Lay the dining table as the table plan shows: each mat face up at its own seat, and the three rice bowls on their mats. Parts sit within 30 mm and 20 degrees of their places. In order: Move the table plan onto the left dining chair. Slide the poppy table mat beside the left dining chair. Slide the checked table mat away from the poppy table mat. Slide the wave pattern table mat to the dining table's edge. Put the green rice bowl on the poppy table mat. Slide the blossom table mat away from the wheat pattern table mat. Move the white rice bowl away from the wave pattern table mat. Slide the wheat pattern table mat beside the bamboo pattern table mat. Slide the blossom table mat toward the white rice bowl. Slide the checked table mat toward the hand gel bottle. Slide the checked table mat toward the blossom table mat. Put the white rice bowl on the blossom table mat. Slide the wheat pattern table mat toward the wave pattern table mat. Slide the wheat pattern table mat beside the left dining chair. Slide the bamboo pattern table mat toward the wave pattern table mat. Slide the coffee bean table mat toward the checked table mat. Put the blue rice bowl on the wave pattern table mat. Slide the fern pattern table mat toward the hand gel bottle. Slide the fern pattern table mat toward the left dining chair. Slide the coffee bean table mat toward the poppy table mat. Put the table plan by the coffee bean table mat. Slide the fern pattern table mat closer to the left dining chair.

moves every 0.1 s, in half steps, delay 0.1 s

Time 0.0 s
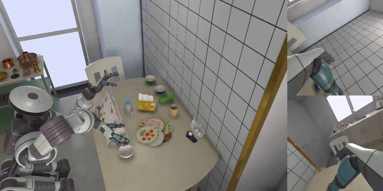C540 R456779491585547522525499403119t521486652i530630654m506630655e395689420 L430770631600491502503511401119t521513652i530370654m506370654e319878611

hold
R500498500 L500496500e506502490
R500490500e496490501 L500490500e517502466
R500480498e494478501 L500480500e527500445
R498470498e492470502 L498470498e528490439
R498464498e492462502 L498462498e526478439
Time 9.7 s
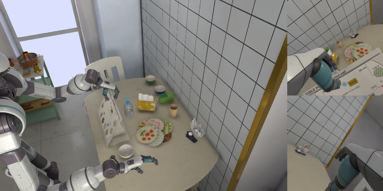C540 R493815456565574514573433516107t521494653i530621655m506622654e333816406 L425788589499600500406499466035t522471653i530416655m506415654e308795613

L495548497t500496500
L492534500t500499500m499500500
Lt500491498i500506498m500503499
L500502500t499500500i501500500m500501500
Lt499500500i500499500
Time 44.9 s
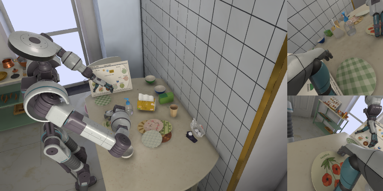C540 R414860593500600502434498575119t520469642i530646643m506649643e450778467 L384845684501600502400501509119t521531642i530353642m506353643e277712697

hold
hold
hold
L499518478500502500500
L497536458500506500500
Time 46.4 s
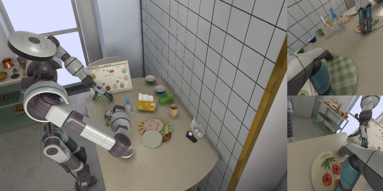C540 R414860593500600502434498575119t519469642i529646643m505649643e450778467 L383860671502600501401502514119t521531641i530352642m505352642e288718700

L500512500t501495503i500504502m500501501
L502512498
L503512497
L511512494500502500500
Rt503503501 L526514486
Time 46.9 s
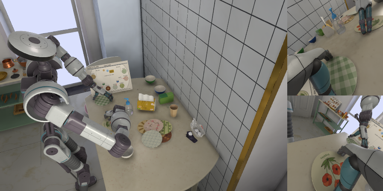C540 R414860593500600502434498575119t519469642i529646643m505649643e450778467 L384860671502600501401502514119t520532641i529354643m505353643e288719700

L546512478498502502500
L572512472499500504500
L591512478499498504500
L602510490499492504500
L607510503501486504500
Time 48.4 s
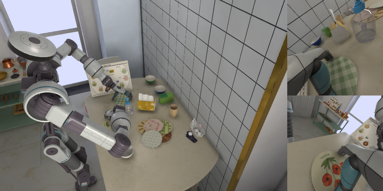C540 R414860593500600502433498575119t520469641i529646643m505649643e450778467 L431859671502600501400502498119t522532641i530355643m506354643e324730702

L502480502t500497501i500501500
L505446505500498500500t500499500i500501500
L516410515505488493500t500503499i500498499m500500499e465460508
L520398524507478484500t500507496i500493496m500495496e450470505
Rt500503501 L530396536511466473500i500493495e447488501
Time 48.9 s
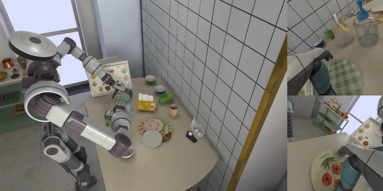C540 R414860593500600502433498575119t521469641i530646643m506649643e450778467 L434847673505600504400506493119t522532641i530354642m506353643e318724703

L539406549513456466500m500495497e459504499
L547428557512450463500t500501498i500498498e485516497
L554448562508446459500e511528495
L557472565503444458500e534538495
L558488567500442461500
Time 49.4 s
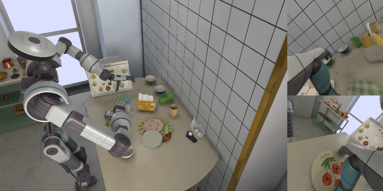C540 R414860593500600502433498575119t520470642i530647643m506650643e450778467 L445826687531593519418536456119t522538637i530348638m506347639e315728703

L560500571494442464500
Rt501501501m500494502 L563504572488442466500
L563506574483442467500e572548484
L564508576479442468500e576542481
L566508578473444469500e573538480
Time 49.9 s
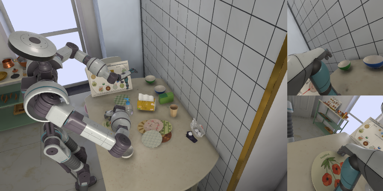C540 R414860593500600502433498575119t520469641i529646643m506649643e450778467 L461825705546584529464547420119t522537637i530348638m506347639e332740699

L566510578469446470500e571538476
L564518576465450471500e566536475
L561524575463454471500e564536474
L554528570465458473500e560534473
L548532561470464474500e553532472
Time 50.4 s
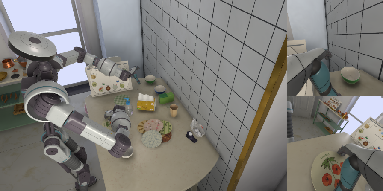C540 R414860593500600502433498575119t520469641i529646643m506649643e450778467 L478828725556579526514522403119t522537637i530348638m506347639e348748693

L540532551474470477500
L531530540477478480500
L518522525487488488500
hold
L500502502500498500500
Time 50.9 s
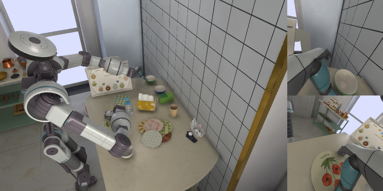C540 R414860593500600502433498575119t520469641i529646643m506649643e450778467 L486834735564574523534500406119t522537637i530348638m506347639e355753689

hold
hold
hold
hold
L502504500
hold
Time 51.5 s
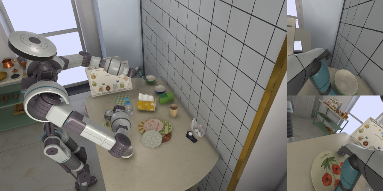C540 R414860593500600502433498575119t520469641i529646643m506649643e450778467 L486833735563574523534500406119t522537637i530348638m506347639e356753689

L502504500
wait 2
R501514494
R497512495
R495512495496500499500
R495512497
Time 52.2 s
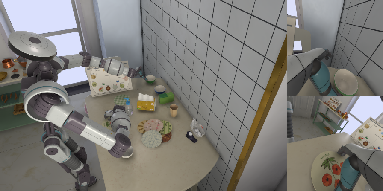C540 R414860593500600502434498575119t519469641i529646643m505648643e450778467 L487834735563574523534500406119t522537637i530348638m506347639e356753689

R491512506i501495502
R480512523t502503502
R467512544496498499500m500498502
R455512567494494499500m500500502
R448512583496486499500t499504502 L501504504
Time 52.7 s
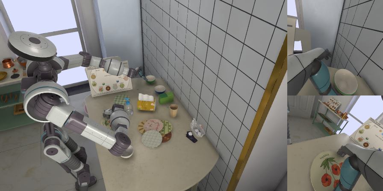C540 R408859601499600502432498574119t522468642i530644644m506644644e449781475 L487834734563574524534501406119t522537637i530348638m506347639e356753689

R440512593496476499500t499503501m500500501
R437510596495470497500t499503501
R435510598496468499500
R435510598498468498500m500499501
R436510600498468498500
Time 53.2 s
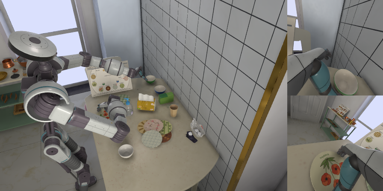C540 R394859624499600501417498555119t523470642i530644644m506644644e445784506 L487834735563574524534500406119t522537637i530348638m506347639e356753689

R436508600498466498500
R437508598498464498500t497502501
R440508593500464498500 L500502502
R447510583500466498500
R454508571500470498500
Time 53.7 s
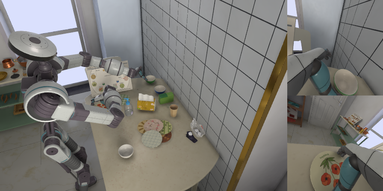C540 R379860648499600501404499528119t523470642i530644644m506644644e432783538 L487834735563574524534500406119t522537637i530348638m506347639e356753689

R461508558500476500500
R474508539500484500500
R488508519
Rt496502501
hold
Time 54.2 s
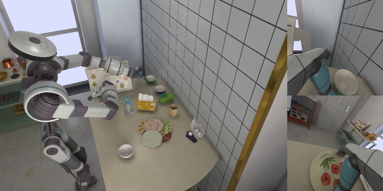C540 R374860656499600500401499516119t524469642i531644644m507645645e424781550 L487834735563574524534500406119t522537637i530348638m506347639e356753689

hold
R500478500t498501500i500498501m500499500
R503442497500502500500t501500500i501500500m501500500
R514408491500510500500t501498499i500503498m500502499e552466476
R526392478500520500500t500494497i500507495m500506496e569462458
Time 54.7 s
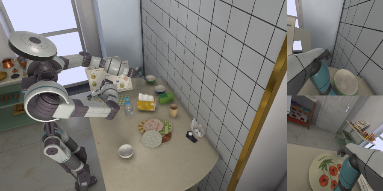C540 R375849656500600501402499519119t523469642i531644644m507645644e429778548 L487834735563574523534500406119t522537637i530348638m506347639e356753689

R535386466500528500500t499494495i499508494m499508494e575464441
R540386458500534500500e573468431
R546384457500538502500t499498498e572464425
R549388454498540502500
R556396447498546502500
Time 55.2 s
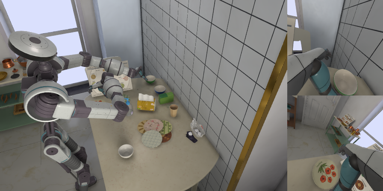C540 R385820646500600502412499548119t522463638i530652638m506653639e448768530 L487834735563574523534500406119t522537637i530348638m506347639e356753689

R561404442500552500500
R571416431500558500500
R578432424500564502500
R583450422502568502500
R583466420502570502500
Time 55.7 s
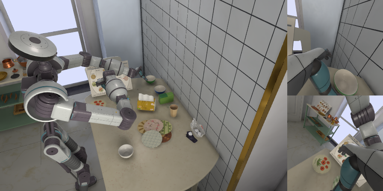C540 R403800628501600503449498586119t521462637i530652638m506653638e460763502 L487834735563574523534500406119t522537637i530348638m506347639e356753689

R581482421500570502500
R581494421500568502500
R581502421500568500500
R583502420500570500500
R583502420500570500500
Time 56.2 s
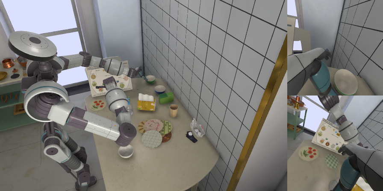C540 R424796608501600505509495600119t521462637i530652638m506653638e459767473 L487834735563574523534500406119t522537637i530348638m506347639e356753689

R583504420502570502500
R583504420502568502500
R583504420500568502500
R581504421500570502500e478508447
R581506421500570502500
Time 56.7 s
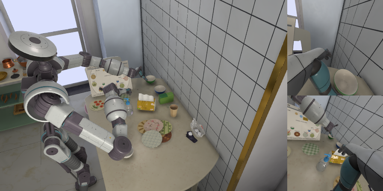C540 R446796588501600508565493576119t521462637i530652638m506653638e451771453 L487834735563574523534500406119t522537637i530348638m506347639e356753689

R581506421500570502500
R583508420498570502500
R583518420498570502500e482510475
R583530420500570502500e481512478
R581546423501568504500e475520481
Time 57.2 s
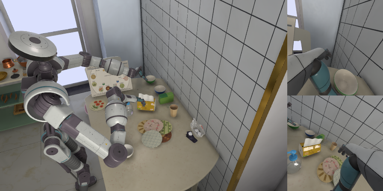C540 R467799568503600509597495523119t521462637i530652638m506653638e446774444 L487834735563574523534500406119t522537637i530348638m506347639e356753689

R578562424501566504500e472526486
R574578428499562504500e471530488
R567592434499558504500e468532493
R559606442501552504500e467536497
R552608448500546502500e469534501
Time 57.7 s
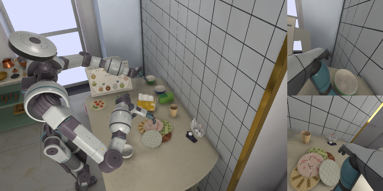C540 R486818551503599511595500470119t521462637i530652638m506653638e438781440 L487834735563574524534500406119t522537637i530348638m506347639e356753689

R543606454498540502500e473534506
R539592461500534502500e475530509
R532580468500528502500e480526511
R524566476500522502500e484520512
R513540487498512500500
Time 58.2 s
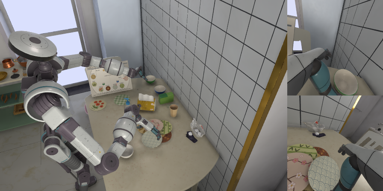C540 R496840541504599511583503444119t521462637i530652638m506653638e432788441 L487834735563574523534500406119t522537637i530348638m506347639e356753689

hold
hold
R498502500500500500500
R500502500500502500500t500502502i500498502m500499502
R502512502502510500500t500506504i500495504m500496504
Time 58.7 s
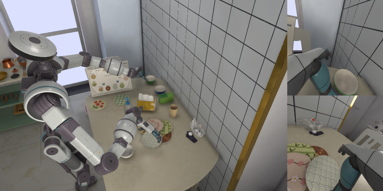C540 R497841541505599510582502442119t521463638i530652638m506653639e432788442 L487834735563574523534500406119t522537637i530348638m506347639e356753689

R503524505504518501500i500497502m500498502
R506532511504526501500t500507504i500496502m500498500
R508534510504530499500t500497498i500499501m500498501
R508536510504530499500t500500499m500498502
R508536508504526499500t500505502i500495502m500497501
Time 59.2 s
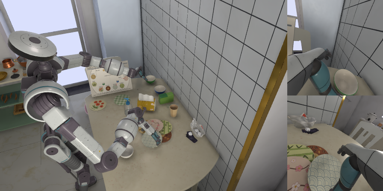C540 R498849543507599513567505426119t521467640i530648642m506648642e429795451 L487834735563574523534500406119t522537637i530348638m506347639e356753689

R508536508504522499500t500498499i500500501m500500501e495518534
R504538509502518500500t500500501i500501499m500501500e496514528
R504536507t500506503i500494503m500496502
R503530505500504500500t500498499i500501500m500499501
R502520502t500499499i500501500
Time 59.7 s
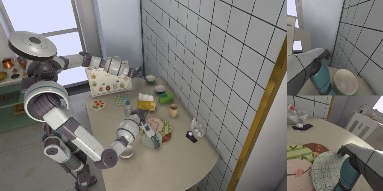C540 R500857545509599513557506418119t521469642i530646643m505647643e428798457 L487834735563574523534500406119t522537637i530348638m506347639e356753689

Rt500503501i500499500m500499501
Rt500504502
Rt500504502i500496502m500497502
hold
R500512498
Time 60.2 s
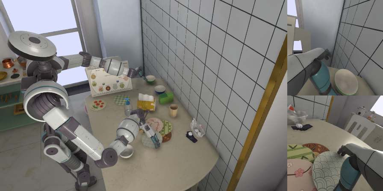C540 R500857545510599511556503417119t522468641i530646642m506648642e428798459 L486834735563574523534500406119t522537637i530348638m506347639e356754689

R498512500505498503500
R496512501502500502500
R496510501
R492510500504496501500
R482512502500486500500
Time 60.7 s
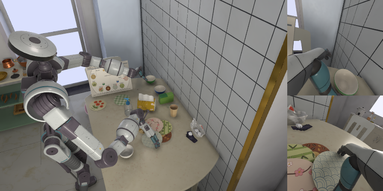C540 R499857545511599511557502418119t522469642i531647642m507649643e428799458 L487834735563574523534500406119t522537637i530348638m506347639e356753689

R471514506496478499500
R457512511493470497500
R448512513491464498500t495504502
R441514513491460496500
R441514513489460496500
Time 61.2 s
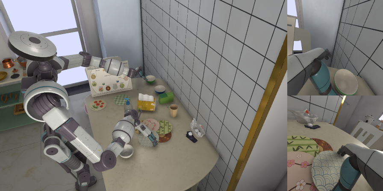C540 R489858548511599509576497435119t526469642i530646643m506647643e426798452 L487834735563574523534500406119t522537637i530348638m506347639e356753689

R441516511487460499500t496504502m500497501
R441516511488458501500
R441518511488458501500t495504502
R441518511488458501500
R439518511488458501500t495505502i500498501m500498501
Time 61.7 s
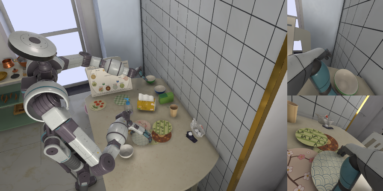C540 R475858551506600505593496464119t527469642i530644644m506646644e425795444 L486834735563574523534500406119t522537637i530348638m506347639e356753689

R435518510490458500500
R427520512490458502500t494504502i500498501m500497501
R419520514493460504500t495505502i500496502m500496502
R405518515493462504500
R391518509495462503500t496505503i500494503
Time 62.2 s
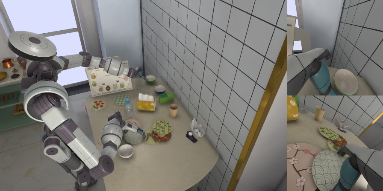C540 R458858554502600501600498496119t524474643i530645644m506647644e424794439 L487834735563574523534500406119t522537637i530348638m506347639e356753689

R388514494495460503500t498505503i500494503m500495502
R387514471498460500500t498505502i500494503m500495502
R393514450500460498500t498505502i500493503m500494502
R402514435500462498500t498506502i500492503
R416512432498464500500t497507503i500492504m500493503
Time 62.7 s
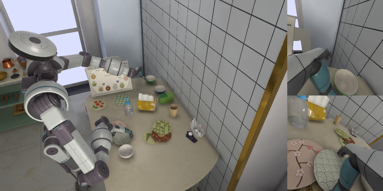C540 R432858547502600500596498528119t523478645i529644644m506646645e417790424 L487834735563574523534500406119t522537637i530348638m506347639e356753689

R428510440498468502500t499507503i500491504
R440512452498474502500t499506502i500492504
R453514465499482504500t500503501i500494503m500494502
R473514479t500501500i500496502
Rt500498500i500496502m500495502
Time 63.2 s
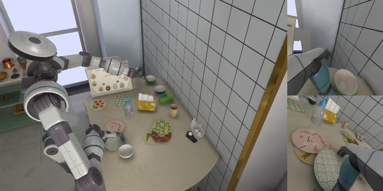C540 R420858537502600501589498545119t523478646i529644645m505646646e413782411 L487834735563574523534500406119t522537637i530348638m506347639e356753689

Rt499497499i500497501
Rt499497499
R494502493497498503500t498498499i501497501m501496501
R497474495497496503500t497495498i501501499m501499498e515484495
R507446492499490504500t500491496i500506495m500505495e527462484
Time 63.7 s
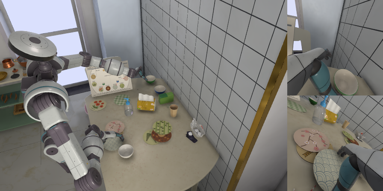C540 R419856536502600500589498546119t520474644i530643645m506644646e413781411 L487834735563574523534500406119t522537637i530348638m506347639e356754689

R530434485501474504500t499490494i500509493m500509493
R543446474501462506500t501493496
R549464471503460505500t501498497
R540482475503466505500t501499498
R522494487
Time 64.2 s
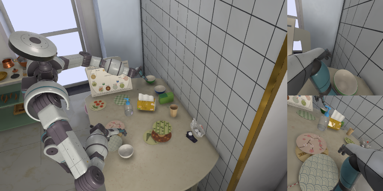C540 R428845531499600501572500569119t521464638i530652638m506653639e420761400 L487834735563574524534500406119t522537637i530348638m506347639e356753689

R507498496502494502500
hold
hold
R486510509t500502502i500498502m500497502
R472520521502502498500t500506504i500495505m500493505
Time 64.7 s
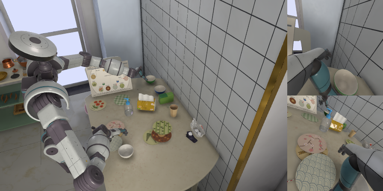C540 R429845531499600502571499571119t521464638i530652638m506653639e420760399 L487834735563574523534500406119t522537637i530348638m506347639e356753689

R463524527503502495500t500509506i500491507m500491507
R465522528t500510507i500489508m500490508e493540522
R468526523501500496500i500489508m500489508e493538524
R472532522502500498500t500504502i500489507m500489507e490536521
R480538513t500502501i500489506m500489506e489530515
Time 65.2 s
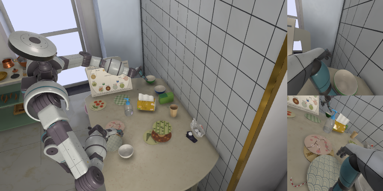C540 R420851538502600504571496570119t521476646i530637650m506636651e418770405 L487834735563574523534500406119t522537637i530348638m506347639e356753689

R493532508t500504502m500494503e494518510
R498520500t500507504i500494502m500495501e497510503
R498508500t500509504m500496500e498504500
R500506500500500500500t500507503i500501499m500501500e500502502
R500506500t500514504i500492503m500493502
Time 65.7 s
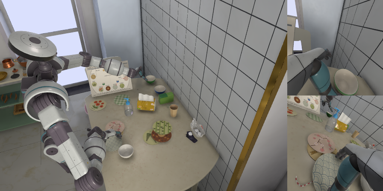C540 R419855539503600505571494570119t521483650i530628654m505631653e417773406 L487834735563574523534500406119t522537637i530348638m506347639e356753689

Rt501529505i500481505m501487502
R503506495t501541504i499472505m501482502
R513510483t502540505i499480502
R523514466498498500500t501524503i500493500m500494500
R521516446496496499500t500507502i500504500m500503500
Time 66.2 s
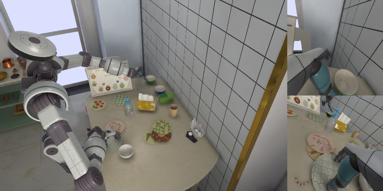C540 R420854536501600504571496571076t525513657i530606658m506614655e417769404 L486834735563574523534500406119t522537637i530348638m506347639e356753689

R516514431495496497500t497493500i500510499m500507500
R507512431495496497500t494483498i500512498m500508500
R500510443t494482497i500510498m500506499
R499506466t497486497i500507498
Rt499487497i500508498m499503500
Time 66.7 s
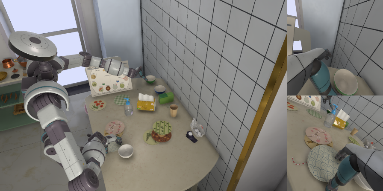C540 R422855523502600502569497572105t522498655i530622656m506625654e414759395 L487834735563574523534500406119t522537637i530348638m506347639e356753689

Ri500507498
R500500502500500500500m499503500
Ri500503499
Ri500499500
Rt500499500
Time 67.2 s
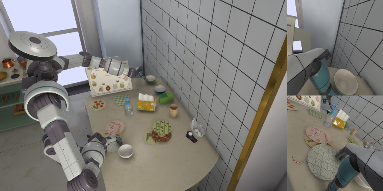C540 R422855523503600502569497572118t522490653i530628654m505628655e414759394 L487834735563574523534500406119t522537637i530348638m506347639e356753689

Rm500499500
hold
Le492522493
Le485540487
L500504498e482550481
Le484548481
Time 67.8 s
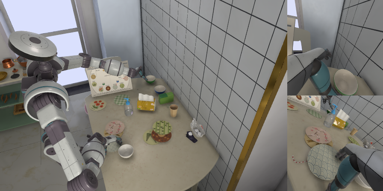C540 R422855523503600502569497572118t522489653i530627654m505627654e414759394 L487834735563574523534500406119t522537637i530348638m506347639e354760687

Le485548479
Le487548476
Le488548472
Le489550470
Le491550469
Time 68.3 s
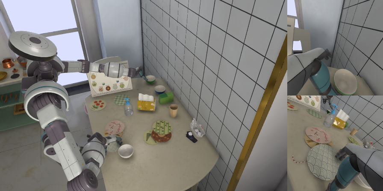C540 R422855523503600502569497572118t522489653i530627654m505627654e414759395 L487834735563574523534500406119t522537637i530348638m506347639e351772680

Le495550466
Le496550462
Rm501500500 Le499550459
L500502498e501550457
Le503548456
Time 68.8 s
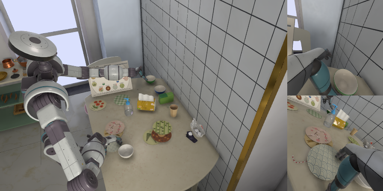C540 R422855523503600502569497572118t522489653i530627654m506627654e414759394 L487834735563574523534500406119t522537637i530348638m506347639e350784671

Le506546454
Le510542453
hold
hold
hold
